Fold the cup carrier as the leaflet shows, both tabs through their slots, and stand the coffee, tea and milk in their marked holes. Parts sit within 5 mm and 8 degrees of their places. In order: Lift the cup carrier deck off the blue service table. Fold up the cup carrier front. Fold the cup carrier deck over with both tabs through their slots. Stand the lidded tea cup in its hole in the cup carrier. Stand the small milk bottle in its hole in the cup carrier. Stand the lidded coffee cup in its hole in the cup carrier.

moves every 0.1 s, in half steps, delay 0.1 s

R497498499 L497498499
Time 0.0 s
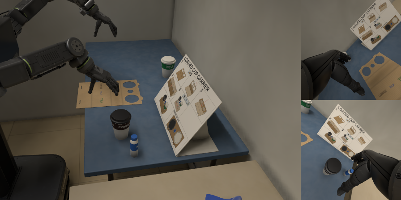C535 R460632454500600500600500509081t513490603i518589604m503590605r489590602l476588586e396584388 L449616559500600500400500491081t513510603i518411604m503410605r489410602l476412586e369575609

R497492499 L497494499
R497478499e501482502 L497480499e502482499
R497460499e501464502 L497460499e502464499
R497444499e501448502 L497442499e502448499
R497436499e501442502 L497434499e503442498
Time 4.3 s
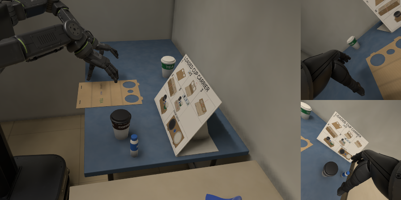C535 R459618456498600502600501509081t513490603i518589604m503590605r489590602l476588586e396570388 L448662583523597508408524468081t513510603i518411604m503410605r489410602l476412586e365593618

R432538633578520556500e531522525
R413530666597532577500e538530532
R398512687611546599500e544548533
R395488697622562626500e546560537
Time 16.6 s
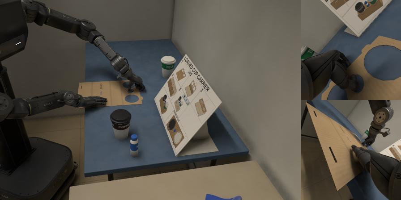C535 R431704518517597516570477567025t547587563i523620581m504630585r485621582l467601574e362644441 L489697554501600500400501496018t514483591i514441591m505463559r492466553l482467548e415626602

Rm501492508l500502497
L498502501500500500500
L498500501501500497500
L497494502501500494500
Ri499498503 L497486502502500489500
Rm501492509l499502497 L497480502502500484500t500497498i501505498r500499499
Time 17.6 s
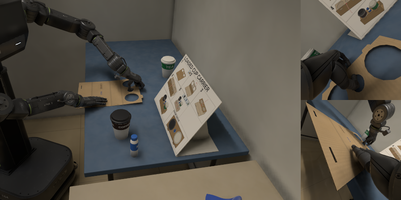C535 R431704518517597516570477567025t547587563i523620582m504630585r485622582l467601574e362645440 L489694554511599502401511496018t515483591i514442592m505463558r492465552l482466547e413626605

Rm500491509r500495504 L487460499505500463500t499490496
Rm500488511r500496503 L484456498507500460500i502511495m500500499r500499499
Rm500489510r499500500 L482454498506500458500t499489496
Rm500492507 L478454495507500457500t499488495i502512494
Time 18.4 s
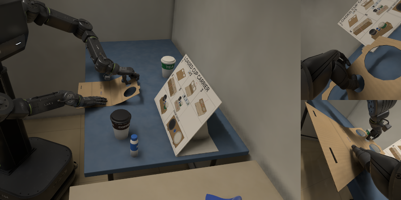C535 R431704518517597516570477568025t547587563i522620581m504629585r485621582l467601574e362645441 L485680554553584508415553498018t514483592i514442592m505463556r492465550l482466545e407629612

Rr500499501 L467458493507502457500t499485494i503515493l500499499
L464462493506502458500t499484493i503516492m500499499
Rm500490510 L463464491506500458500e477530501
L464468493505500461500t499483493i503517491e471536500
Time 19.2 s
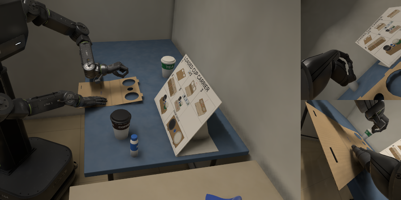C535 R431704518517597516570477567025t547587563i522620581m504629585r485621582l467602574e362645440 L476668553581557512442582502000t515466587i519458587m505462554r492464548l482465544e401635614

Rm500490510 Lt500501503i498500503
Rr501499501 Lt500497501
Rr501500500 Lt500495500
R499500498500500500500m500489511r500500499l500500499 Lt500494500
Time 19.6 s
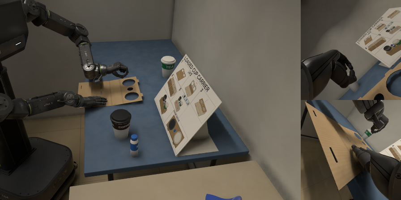C535 R431704518518597516570476567025t547587563i523620582m504629585r485621582l467602573e362645440 L476669552581557512442582502000t515469591i516457592m505463562r492466555l482467550e400636613

Ri500499501r500499501
Lt501493495i501508495m500500499r500500499l500500499
R497502499i500501499m500491509r499500500l500502497 Lt502487491i503514490m500500497r500500497l500500498
R497502499r500501499 Lt503483487i503517486
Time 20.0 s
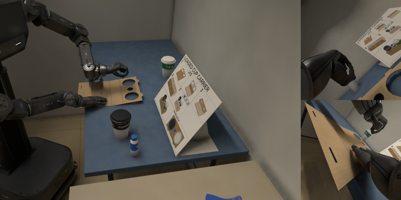C535 R432704518519597517570475567024t547587563i522619583m504627587r486621583l467600575e361645440 L476669553581557512442582502000t514465591i517458591m505463562r492466555l482467549e400636613

Rm500492508r500501499 L500500500499500503500t503485489i502515488
R497504499496500505500m500491508 L506506501498500508500t502495496i501503495m500500501r500500501e494506499
R498506497l499502497 L517514503497498521500t499514501i498483501m500500502l500500501e492510498
R498508497496498508500m500492508 L529530507495498537500t498523501i497473501m500500503r500500502e491514497
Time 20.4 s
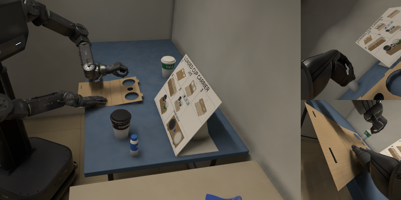C535 R432704518518597517570475567024t547587563i522620581m504627588r485622582l467601574e361645440 L477669553581558512441581502000t514465590i517458591m505463560r492466553l482467548e400636614

R498510497m500493507 L540540510493498550500t498523502i497475501l500500501e501506494
L544552512489498560500t499515501i498487499r500500501l500500501e513496491
Rm500493507 L544558509487498564500t500506499
R497508499496500505500 L540562507488500565500t500502499
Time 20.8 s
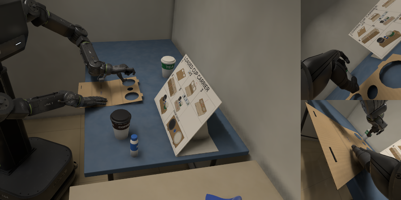C535 R432704518517597516570476568025t547587563i523621581m504629585r485622582l467601574e362644440 L482676554565575511424565499029t512489592i514431591m505463563r492466555l482467549e399637613

Rm499492508 L535560506489500563500i499500500
R497506499m499491509 L527556504489500555500i499501500
L519548504489500548500
Rm500490509r500499501 L513542501490500540500t501500500
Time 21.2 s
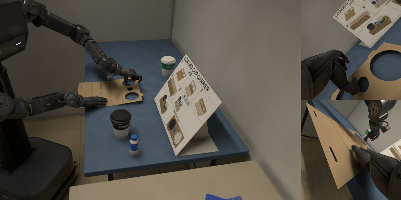C535 R431704518517597516569477568026t547587563i522621581m504630585r485622581l467601574e362644440 L487687555533594506406533495031t512490591i513431591m505463563r492466555l482467550e405635608

L510534501492500534500
Ri500499501 L506528501494500528500
Rm500490510 L504518499496500519500
hold
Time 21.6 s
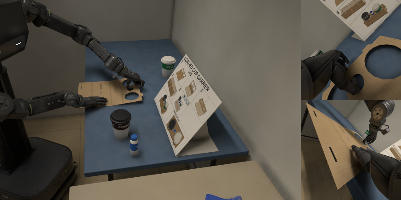C535 R432704518517597516569477568025t547587563i522621581m504629585r485622581l467601574e362644440 L488693555516599502402516494030t513490591i513431591m505463563r492466555l482467550e407634606

L500504500
Rr500499501
hold
Ri500499501m499489511
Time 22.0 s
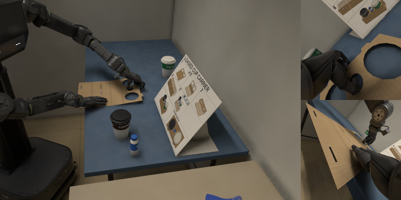C535 R432704518517597516569477568025t547587563i522621581m504629585r485622582l467602574e363644440 L489694555511599501401512494030t513490591i513431591m505463563r492466555l482467550e408634605

hold
Lt499499500
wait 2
Rm500490511 L500500500
Ri500499501
hold
Rm500490510 L499500498
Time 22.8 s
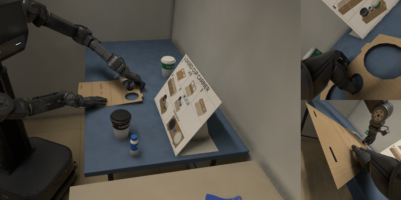C535 R431704518517597516569476568025t547587563i522620581m504629585r485622582l467602574e362644440 L489694555512599502401512494030t512490591i513431591m505463563r492466555l482467550e408634605

Ri500499502m500490510 Lt500501500
Lt501501500
Ri500500501 Lt501499500i500501500
Ri500499501r500501500 Lt501495500i501505500
Ri500497503 L500502500501500502500
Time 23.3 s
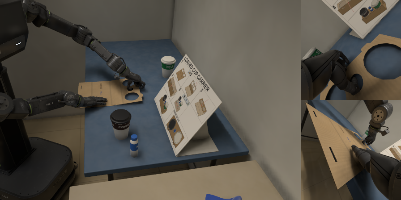C535 R431704518517597517569476568025t547587563i522620582m504629586r485622582l467602573e362644440 L489695555512599502401512494029t513490591i513432591m505463563r492466555l482467550e408634605

Ri501500500l500500499 L500504500t501495500i501505500
Rm500490509 L501506502499500503500i500505500
Rr500499500 Li500505500
Ri500500499l500502497 L500504500t500498499i501505500
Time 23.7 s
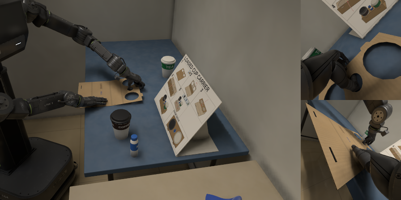C535 R432704518517597517569476568025t547587563i523620582m504629586r485622582l467601575e362644440 L489695555511599502401511494021t514484591i514438591m505463563r492466555l482467550e408635604

Ri500500499m500489510r500501499 Li501505500
Ri500500499r500500501 Lt500497500i501505500
Ri500500498r500499501 Lt500499500i500505500
Ri500500498m500489510r500499500 Lt500501500i500505500
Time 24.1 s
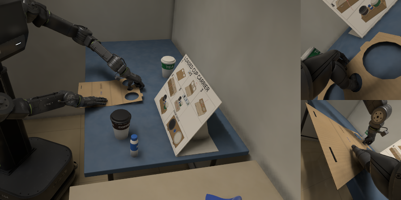C535 R432704518517597517569476568025t547587563i522620582m504629585r485623581l467601575e362644440 L489696555510599501401510494016t514482590i515444591m505463563r492466555l482467550e408635604

Ri500501498 L500498500i500505500
Ri500501497m500488510r500501499 L498496501501500497500i501505500
Ri500501497m500490510 L497490499502500492500i501505500
Ri500501496r500501498 L494482499503500483500i501505500
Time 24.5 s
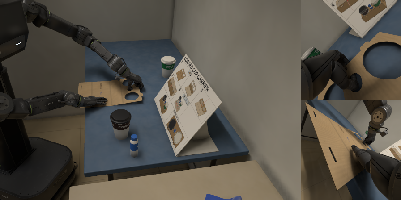C535 R432704518517597517569476568024t547587563i522620583m504628586r485621583l467601574e362644440 L489696555510599501401510494014t514483590i515450592m505463562r492466555l482467550e408635604

L493474497506500477500i501505500
L492468498506500470500i500505499
Ri500501500r500501498 L489464498506500465500t500494499i500505497m500500499e484502520
Ri500501500r500501498 L486458497507500460500t501487496i502510492m500500497r500500498l500499498
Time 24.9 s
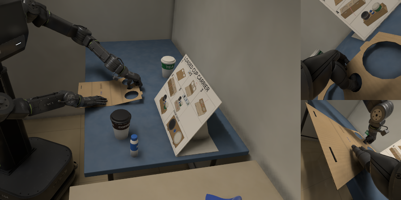C535 R432704518517597516569476568025t547587563i522620579m504629585r485621582l467601574e362644440 L489692555521598504402521494011t514483590i516455592m505463563r492466555l482467550e406635606

Ri500500502m499489511r500501497 L483456497507500457500t502481493i504515488l501500498
Ri500499502r500501497 L479454494508502454500i503513490m500500497r500500497l501500498
Rr500501497 L474454493508502454500t502486494i503513492m500500498l501500498
Rr499501496 L471454493506502455500t502487495i503514492m500500498r500500498
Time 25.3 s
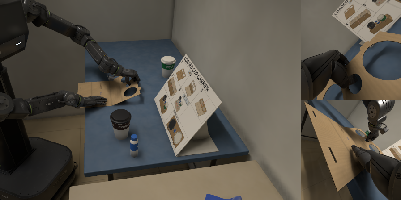C535 R432704518517597517569476568026t547587563i522622580m504629586r486621582l467602574e362644440 L488686556542591508409542495000t515471588i517461588m505463558r492466553l483467548e403636609

Rr499502495 L468456492507500457500t501487494i503514490m500500498r500500498l500500498
Rr500501497 L467458490507500457500t502485492i504515488m500500498r500500498l500500498
Rm499489510r500499502 L465458490507500457500t502484491m500500498r500500498
L462460489507500457500m500500498r500499498l500499498
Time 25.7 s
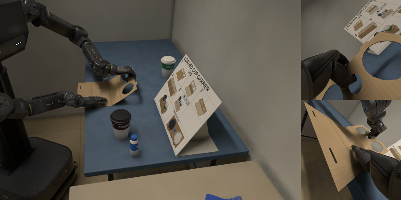C535 R431704518517597517569476568025t547587563i522621581m504629586r485623579l467602574e362644440 L485678555562578511422562497000t515470589i517462590m506462556r492467550l483467545e400638612

L462464489507500457500m500500498e473524499
Rr500500501 L465470490507502460500t502484490r499499499e468532495
L473480492r499499499l500499499e470530494
Rm498489510l500500499 L485494496502500489500m500501499e477524494
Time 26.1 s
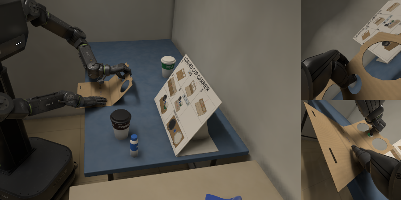C535 R431704518517597517569476568025t547587563i522621581m504628586r485622582l467602573e362644440 L480671554578561513438579500000t515470589i517462590m506461554r492466548l482466543e396641612

L504512499498500511500t502484490r500499499e489512495
L521528503495500532500r500499499e506500494
Rl499502497 L529536505493500540500i504515486r500499499
Rm498489511 L527534504493500540500
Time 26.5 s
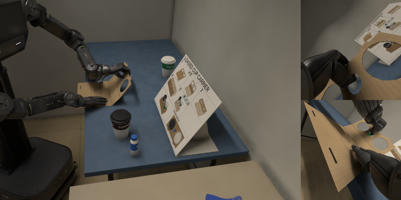C535 R431704518517597517569476568025t547587563i522621581m504628586r485622582l467600575e362644440 L481672554576564513436576500000t515470589i517462590m506462553r492464547l482465543e394643611

L517524501495500529500
hold
hold
Rm498489510
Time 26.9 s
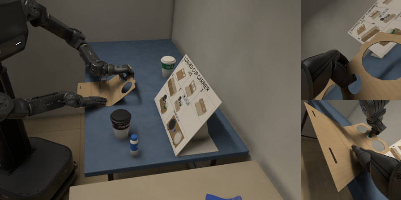C535 R431704518517597517569476568025t547587563i522621581m504629586r485622582l467601575e362644440 L483676555565575511425566498000t515470589i517462590m506462553r492464547l482465543e396642611

L499502498
hold
Lt502485491i504514488
Rm498490510 L499504498499500506500t501493496i502507495
L502508499498500511500t500501500i500500501
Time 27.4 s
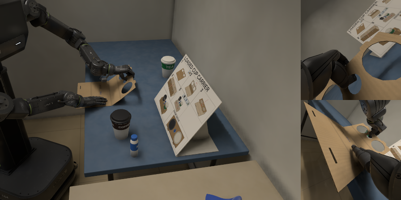C535 R431704518517597517569476568025t547587563i522621581m504628586r485622582l467601574e362644440 L484676555565575511424565498000t515470589i517462590m506462553r492464547l482465543e396642611

L506516501497500524500i500499500
L509526503493498536500t500502500i500499500
L509528503492498542500t500502499i500499500
L509528503493498540500t500504500i499497501
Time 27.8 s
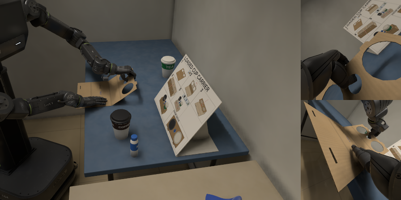C535 R431704518517597517569476568025t547587563i522621581m504629586r485622582l467601574e362644440 L485679555555583510417556496000t515472590i517460591m506462553r492464547l482465543e397641611

L506518501494500530500t499510500i498485500m500502503r500501503l500500502
L503506501496500519500t498516500i497478499m500501504l500501503
L497484499498502511500t498522500i498479499m500500507r500502506l501502505
L493464500500502507500t498522504i498483501m500500508r500501504l500501503
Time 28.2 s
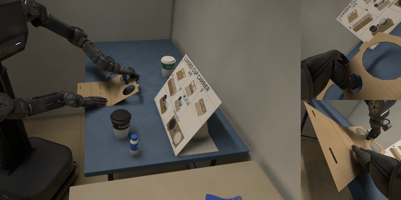C535 R431704518517597517569476568025t547587563i522621581m504629586r485622582l467601574e362644440 L485682555541591507409541494025t513488591i514439591m506463557r492466551l482466546e399639610

L473458499499510513500t499518510i499485508m500500505r500500503l500500503
L447460496497520521500t499512512i499485514r500500502l500500501e499454549
R499506498 L418476496496530534500t500509507i500487511l500500501
R499504498 L396492495495540544500t501503503i501491504r500500502l500500501
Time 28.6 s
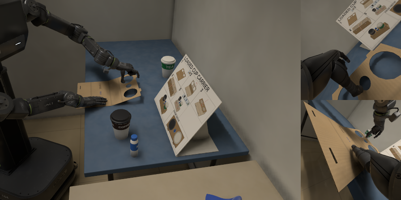C535 R431704518517597517569476568025t547587563i522621581m504629586r485622582l467601574e362644440 L480676555535594504406535499054t512508603i512419604m506463562r492466554l482467548e400636614

R499492498 L391508495499544553500t501502500i501494499
R499478498496498505500 L396522495503544555500t500501500
R490470499 L410528495508542555500
R476468499m498491508 L423532496510538551500
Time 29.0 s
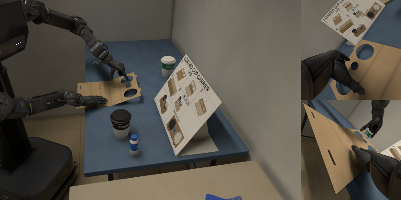C535 R431702518516597516569477569023t547587563i522621581m503625590r485622582l467601574e363643440 L464678555510600500403509521060t513511603i513413604m506463562r492466556l482467549e398627623

R440474504 L442524495508530541500
R401482510m501499500 L460516498506520527500
R364488516m502506494 L477508498
R342492518m502508493 L487502499501504509500
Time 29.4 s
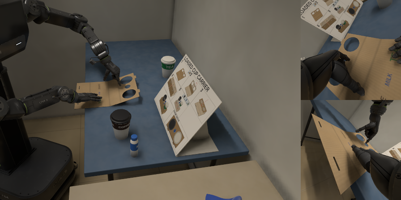C535 R422699519515598515569479569020t547587563i522621581m502619595r485622582l467601574e359644436 L455682554489599504407489536060t513511603i513412604m506463562r492466556l482467549e398624625

R335496518m501507493e398544476 L493502500501502504500
R337498519m500505495 L497504499
R362506517 L497514499
R398516512502500499500 L496526498
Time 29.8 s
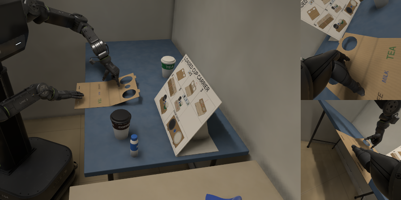C535 R397698522515598515569479569025t547587563i522621581m503628587r485622582l467601574e343652432 L454683554487599505408486537060t513511603i513412604m506463562r492466556l482467549e399624625

R436522509 L494536499
R466522503 L496542498
R489516502502498499500 L497540499
R507510503 L497532499
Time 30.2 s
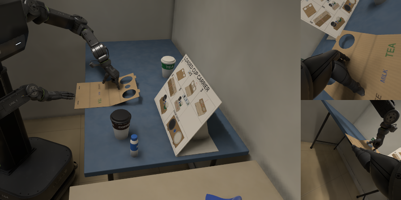C535 R387701523515598516569478569025t547587563i522621581m503629586r485622582l467601574e333655432 L453688554487599505408486537060t513511603i513412604m506463562r492466556l482467549e398626624

R525504505 L497520499
R540500507
R543498507 L497504499497500492500
R538496506 L496502501493500483500
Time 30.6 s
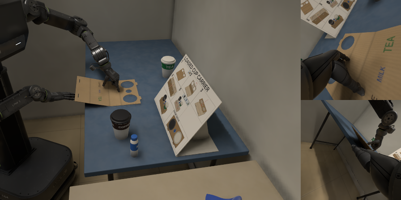C535 R391702524516597516568478569025t547587563i522621581m503629586r485622582l467601574e335655433 L453692554487599505408486537060t513511603i513412604m506463562r492466556l482467549e398627623

R522494505498500501500 L492502503487500466500
R511492502 L488502503482498452500
R503488501 L485502503480500448500
R500488500498500501500 L487500502482500454500
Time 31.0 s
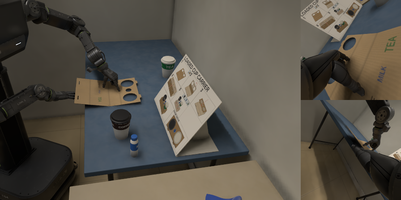C535 R395701525515598516569478570025t547587563i522621581m503629586r485622582l467601574e339655435 L453692555505600498407505536061t513511603i513412604m506463562r492466556l482467549e394628626

R503480501r500498502 L488504501488502467500
R510470501
R522458505 Lt501498501
R535452506r500502498
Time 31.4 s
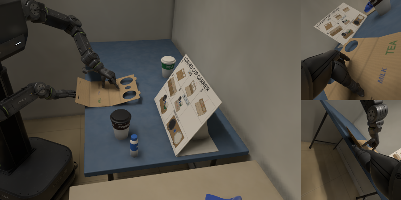C535 R396698525514598515569479570025t547587563i522621581m503628586r485618586l467601574e341654435 L452691554520598492409522536061t512512603i513412604m506463562r492466556l482467549e388629629

R547454510r500502497 Lt502498501
R558462512r500503496l499503496
R567474514 L498512501
R569484514m500501499r499506493l499503495e555480521 Lt503498501
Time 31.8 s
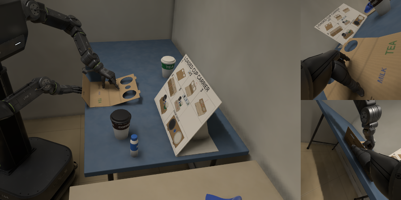C535 R403692526514598515569480570025t547587563i522621581m504628587r486617587l467601574e347652436 L452691554521597492410522536061t512511603i513412604m506463562r492466556l482467549e388629629

R564492513r498507492l500502497e548482521
R555500511r498507491e539484520
R532500505r497506493l500499500
R506498501r497504494
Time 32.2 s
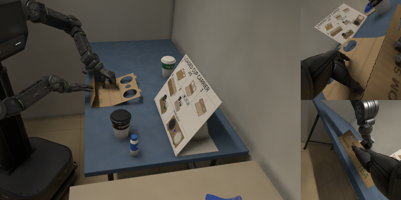C535 R413691528514598515568479570025t547587563i522621581m504629586r486624579l467601574e356648439 L452691554521597492410523537060t512510603i513412604m506463562r492466556l482467549e388629629

R474490493r497502498l500502497 Lt503499501
R447484489r498500500
R436476487498502501500r498499502 L498506501
R436468490497502502500r498499501 L498500501t504499501
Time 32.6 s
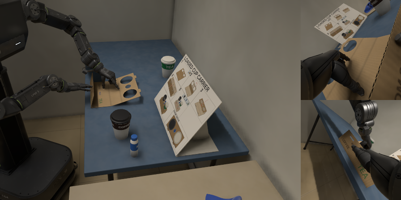C535 R408689527515598515569479570025t547587563i522621581m504629586r485625577l467601574e352649437 L452691554521597492410522537060t512510603i513412604m506463562r492466556l482467549e388629629

R455456497494500506500l499502497 L500484500500498500500
R477446501492500510500r499500500 L504464499499498503500e513478506
R492450506r500499500 L525446498501496504500e526472502
R498464504494500506500r501501499 L550438500502494506500t499501500
